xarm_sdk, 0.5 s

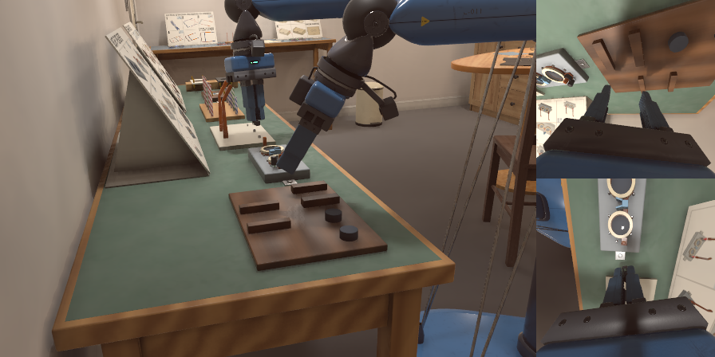R 532 -241 83, -3 14 -99, 97 22 0, 9. L 540 71 83, 45 -21 -87, 43 90 0, 52. Base. Camera 723 731 302, -20 -92 -35, -97 23 -4
right.set_servo_cartesian([532.0, -241.3, 82.8, -179.9, -8.1, 102.9])
right.set_gripper_position(85)
left.set_servo_cartesian([540.3, 71.2, 83.4, 179.8, 30.1, 154.5])
left.set_gripper_position(466)
base.move(0.0, 0.0, 0.0)

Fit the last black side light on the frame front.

right.set_servo_cartesian([530.9, -215.5, 82.9, -179.9, -8.1, 141.6])
right.set_gripper_position(1)
left.set_servo_cartesian([540.4, 71.1, 83.4, 179.8, 30.1, 154.5])
base.move(0.1, -0.1, 0.0)
